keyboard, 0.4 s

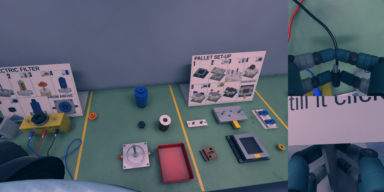R 732 355 -230, 98 2 -21, -19 52 -83, 0, tips 19 -9 130, 19 4 131, -19 7 131, -19 -5 131. L -593 588 140, -20 98 -2, -98 -20 -4, 0, tips 19 4 110, 19 -7 110, -19 -12 107, -19 12 107. Base. Camera 664, 0 78 62, 100 0 0

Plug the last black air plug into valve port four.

R> a1 r1 w1 L> a68 f25 w20 k3 q2 j2
